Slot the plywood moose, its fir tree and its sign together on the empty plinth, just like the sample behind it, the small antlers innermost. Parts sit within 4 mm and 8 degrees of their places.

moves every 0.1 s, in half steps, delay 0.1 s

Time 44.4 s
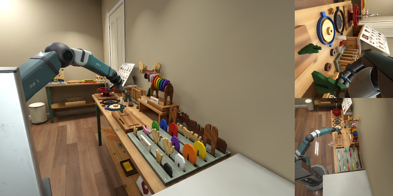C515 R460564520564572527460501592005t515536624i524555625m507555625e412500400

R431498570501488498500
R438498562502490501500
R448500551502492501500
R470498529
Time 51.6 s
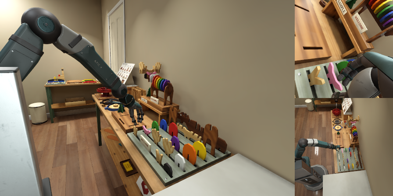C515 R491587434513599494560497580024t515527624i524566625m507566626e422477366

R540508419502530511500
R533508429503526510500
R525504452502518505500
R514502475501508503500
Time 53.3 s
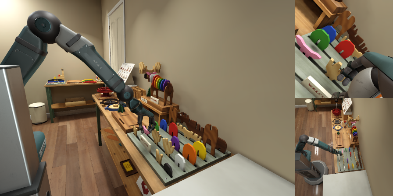C515 R502589418503600494588500547024t515527624i524566625m507566626e417476378

hold
hold
hold
hold
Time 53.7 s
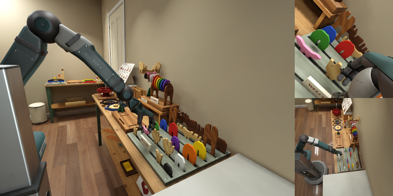C515 R502589418503600494588500547024t515527624i524566625m507566626e417476378

R500520502
R499540504
R499550504
R499552504
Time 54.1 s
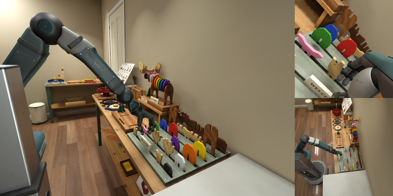C515 R502594418503600494588500547024t515527624i524566625m507566626e420479380

R500546502
R500534500
R500518500
hold
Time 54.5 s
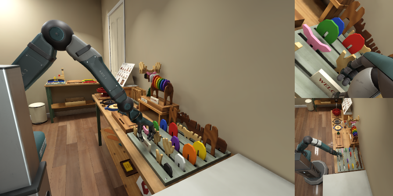C515 R502603418503600494588500547024t515527624i524566625m507566626e425483382

hold
hold
Rt500505500i500495500m500494500
hold
Rt500505500i500495500m500494500
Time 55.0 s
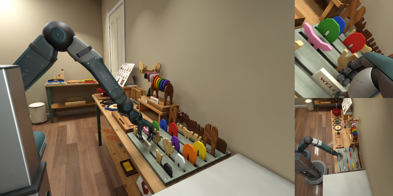C515 R502603418503600495588500547017t515530624i524563626m507562626e425483382

Rt500505500i500494500m500494500
Rt500504500i500495500m500494500
Rt500504500i500494500m500494500
Rt500501500i500494500m500498499
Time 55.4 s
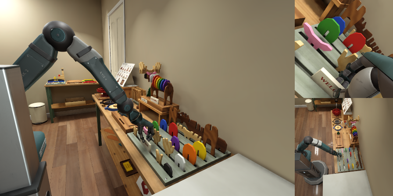C515 R502603418503600495588500547007t515534625i524557626m507556626e425483382

Rt500500499i500494500
Rt500505499i499498499m499496499
Rt501510497i499498498m499495498
Rt501514496i498497498m499494498
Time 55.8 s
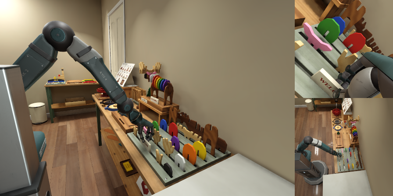C515 R502603418503600495588500547005t515534625i524555626m506554626e425483382

Ri499496498
Ri499495498m500494497
hold
hold
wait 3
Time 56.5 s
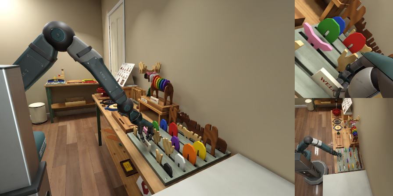C515 R502603418503600495588500547004t515535624i524555625m507554626e425483382

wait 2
R498490502
R498470502
R488452502500498500500
R469442508500496500500
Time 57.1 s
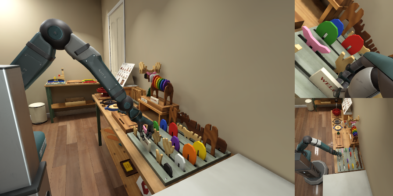C515 R501597419503600495588500548004t515535624i524555625m507554626e421480380

R446446515500492500500
R421460519500488500500
R408474524500486500500
R402482525500484502500
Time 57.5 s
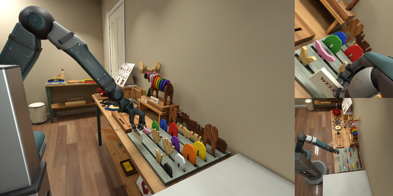C515 R485588422504600495584499555004t515535624i524555625m507554626e407472377

R408486526500484502500
R420490523500486502500
R443494516500490500500
R472496510500494500500
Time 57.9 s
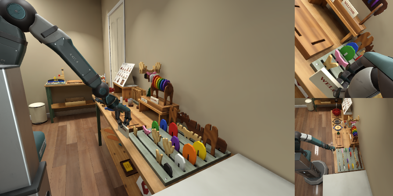C515 R469586426505600495578499563004t515535624i524555625m507554626e397468375

hold
R500500502500500502500
Rt501511497i499496499m499493497
hold
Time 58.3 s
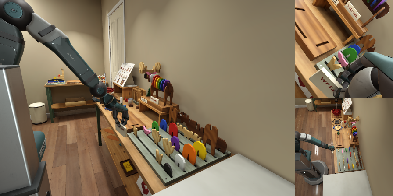C515 R468586427504600495577500564004t515535624i524555625m507554626e397468375

B502500500
B510500496
B520500492
B531500491
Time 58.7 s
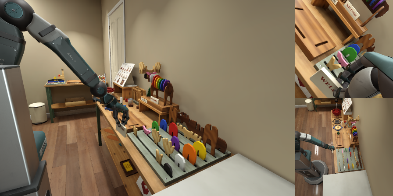C515 R468586428504600495579500561004t515535625i524555626m507554626e395468378

B540500490
B549500485
B556500481
B561500477
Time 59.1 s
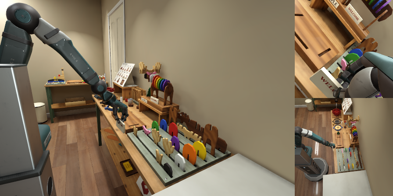C515 R464586443504600495582500557004t515535625i524555626m507554626e389468396

B564499474
B566499472
B566499473
B564499473
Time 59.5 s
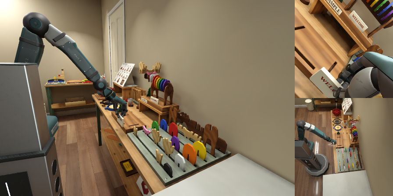C515 R460586462503600494586500550004t515535625i524555626m507554626e382468422

B560499474
B555499476
B549500478
B541500482
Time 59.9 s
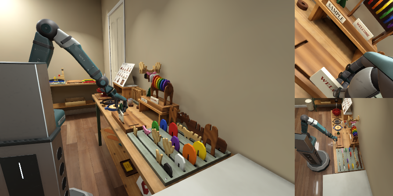C515 R459586479503600494590500544004t515535625i524555626m507554626e378468445

B532500485
B521500489
B511500494
R500500498
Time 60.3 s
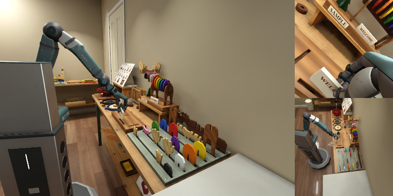C515 R459586486503600494591500541004t515535625i524555626m507554626e376468454

hold
hold
hold
R498502502 B500500500
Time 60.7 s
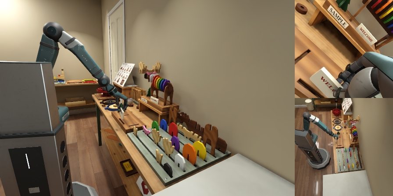C515 R459586486503600494591500541004t515535625i524555626m507554626e376468454

R497512508498492498500
R494522517493484495500
R494534519493484495500
R494538515496488497500
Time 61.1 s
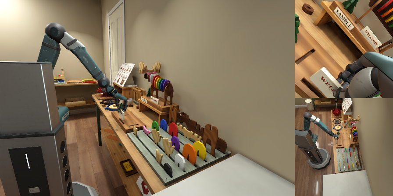C515 R458590488506599491587499549004t515535625i524555626m507554626e380469456

R497524508
hold
R498500500
hold
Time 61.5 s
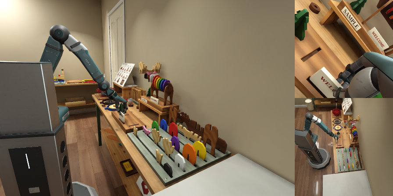C515 R457593489507599490586499551004t515535625i524555626m507554626e382470458

Rt500511497m499492496
R500502500
R500506500
R500510502
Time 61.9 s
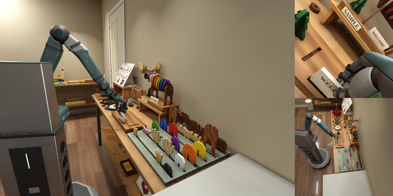C515 R457594489507599490586499551004t515535625i524555626m507554626e383470458

R500512502
R500514500
R498516498
R500514500
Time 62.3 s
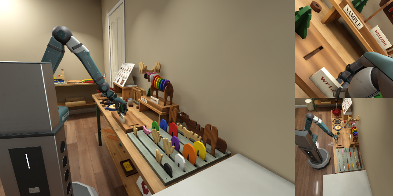C515 R457597489507599490586499551004t514535625i524555626m507554626e385471459

R498514500
R498516502
R498516500
hold
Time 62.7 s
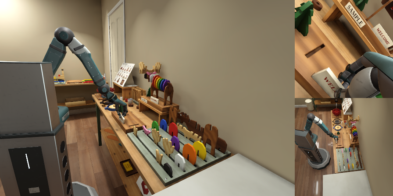C515 R458600489507599490586499551004t513535625i524555626m506553625e388473460

hold
Rt504511496
R498504502
Rt503509498i499497499m499495498
Rt501503500i500499500m500498500
Rt500499500i500501500m500501500
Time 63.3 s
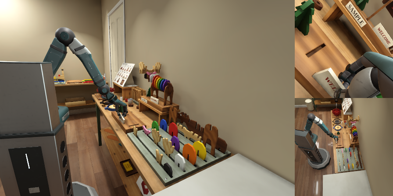C515 R457600490507599490586499551005t513534625i524555626m506554626e388473460

Rt500497500i500503500m500503500
Rt500495499i500506500m500505499
Rt501496500i500507500m500508500
Rt501500500i500505500m500506500
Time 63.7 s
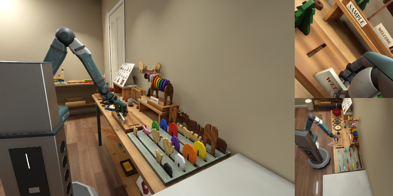C515 R457600490507599490586499551015t513529624i524560626m506559625e388473460

Rt502502500i500502500m500503500
hold
hold
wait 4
R492496515502500502500i500501500m500501500
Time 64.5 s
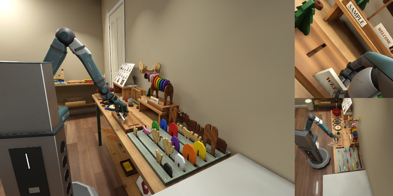C515 R457600490507599490586499551016t515531624i524562626m506562625e388473460

R484494528504500503500
R480494535506500503500
R482494535506500501500
R489498522
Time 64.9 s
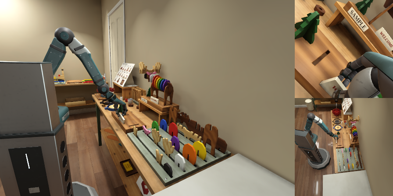C515 R454599496505600495586498551017t515531624i524563626m506563625e386472461

R495500509
R498500502500500502500
Rt500505500i500494500m500495500
R500500500500500500500
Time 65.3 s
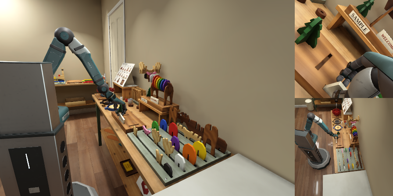C515 R453599497504600495586499551015t515532624i524562626m506562625e385472462

R500500500t500505500i500493499m500495500
Rt500505500i500493499m500495500
Rt500499500i500498500m500495500
Rm500497500
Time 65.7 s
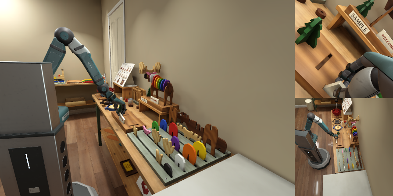C515 R453599497504600495586499551006t515535625i525556626m506556626e385472462

Rt501509497i499496498m500498498
Rt501518494i498493497m500496497
Rt502523492i498490496m499493496
R500504502m499492496
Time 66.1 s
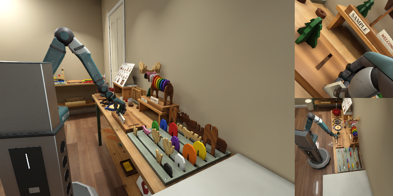C515 R453599497504600495586499551004t515537624i524556625m507556625e385472462

R499508504t502519493
R499510504
R498510502
R498510502
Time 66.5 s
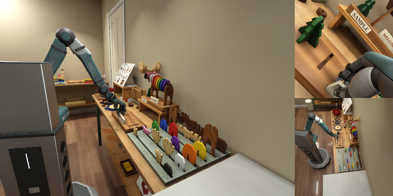C515 R453601498504600495586499551004t516537624i525556626m506555625e387473463

R499510504
R499508504
R498504502500500500500
hold
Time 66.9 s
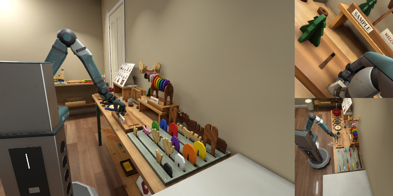C515 R453602498504600495586499551004t516537624i525556626m506555625e388474463

hold
Rt501515495i498492497m500494497
Rt500505498i499497499m500498499
Rt500499500i500501500m500501500
Rt500497500i500503500m500503500
Rt500496500i500505500m500505500
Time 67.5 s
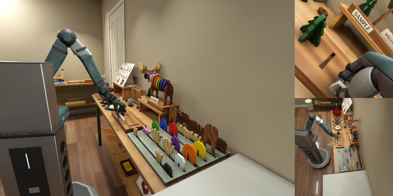C515 R453602498504600495586499551007t515535624i525557626m507556625e388474463

hold
Ri500503500
R500498500
Ri499501500
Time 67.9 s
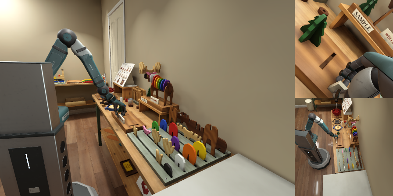C515 R452603498504600495586499551014t515532624i525561626m507561625e388474463

Ri499500500m500501501
hold
Rm500501500
R500496500t500496500i500504500m500505500
R500478500
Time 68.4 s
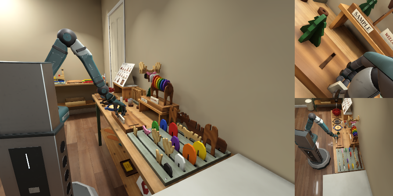C515 R453602498504600495586499551017t515531624i524562626m507563625e388473463

R500458502500498498500i500504500
R499452504495488493500t500498500
R497458508490480487500
R496464513490476483500
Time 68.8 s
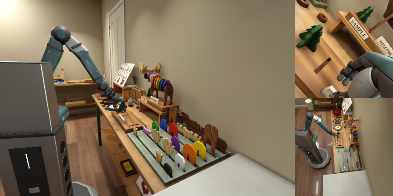C515 R453593499510599493581496558024t515528624i524566626m507567626e380470460

R496468513487474481500
R495470511487474481500
R496474513487474481500
R496476513487474481500
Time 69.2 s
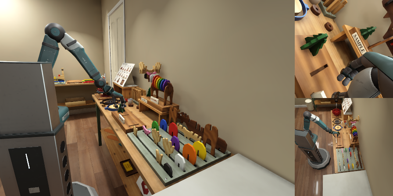C515 R452586501526596487567492574024t515527624i524566626m507567626e374468458

R498476512487474479500
R496478513485474480500
R495478511485476480500
R495478511487476479500
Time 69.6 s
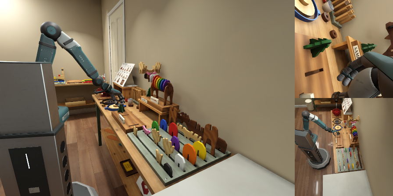C515 R452581504543589484550491586024t515527624i524566626m507567626e370466456

R496478513487476479500
R496478513485476478500
R497478510485478478500
R495480509487478478500
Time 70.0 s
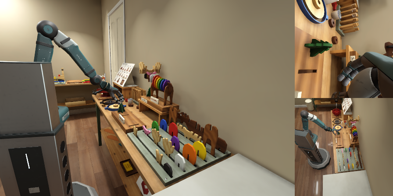C515 R452575506560578484532494594024t515527624i524566626m507567626e367466455

R495480511487480478500
R497482510487482481500
R499486506490486483500
R499492504495492491500
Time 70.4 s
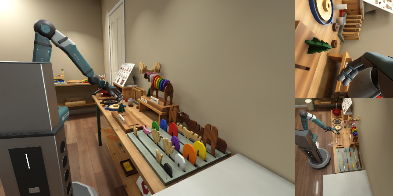C515 R452571508573567487519499598024t515527624i524566626m507567626e365465454

R498496502
hold
R500500500500500500500
hold
B501500496
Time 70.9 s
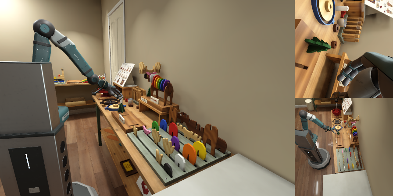C515 R452571508574566487517500598024t515527624i524566626m507567626e364465454

B503500488
B505500478
B508500469
R502500500 B510500461
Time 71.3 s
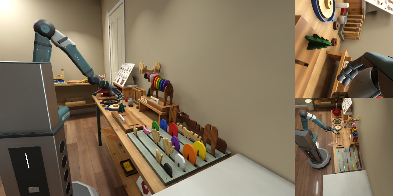C515 R455571505573566484522500598024t515527624i524566626m507567626e365465455

B511500454
B513499448
R499500498 B515499441
R500500500 B517499435
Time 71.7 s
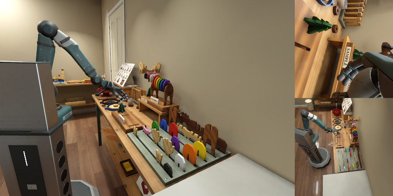C515 R464571495570566473536500593024t515527624i524566626m507567626e369465459

B518499430
B518499426
B519499423
R501500497 B520498421
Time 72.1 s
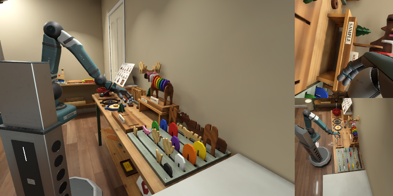C515 R475571478563566458555500583024t515527624i524566626m507567626e374465464

B520498419
B520498419
R500500500500500500500 B521498420
R500500500 B520498421
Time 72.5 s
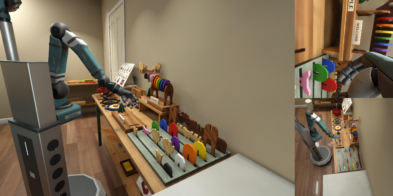C515 R482571455550566444574500567024t515527624i524566626m507567626e381465467

B519498424
B518498427
B518499432
B516499437
